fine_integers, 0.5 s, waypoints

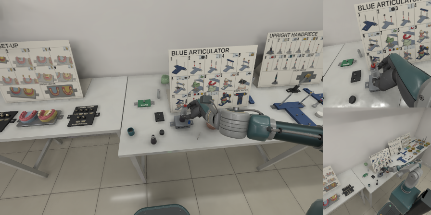R 468 -145 87, 27 63 -73, 92 -40 0, 12, tips 12 29 123, 15 69 124, 7 45 63, -10 43 56, -22 42 51. Base. Head -6 49. Camera 129 -12 523, 66 -6 -75, -10 -100 0
46752,-14484,8650,-21733,-14260,-8562,1233,1233,2940,12344,1469,6872,12429,658,4472,6291,-1008,4336,5572,-2190,4167,5090,0,0,0,-984,8512

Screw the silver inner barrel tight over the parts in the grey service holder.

46899,-14360,8492,-19976,-16052,-7805,1122,1561,3373,12247,1624,6576,12435,660,4343,7283,-1008,4036,6572,-2077,3923,5859,-4,10,-9,-976,8513
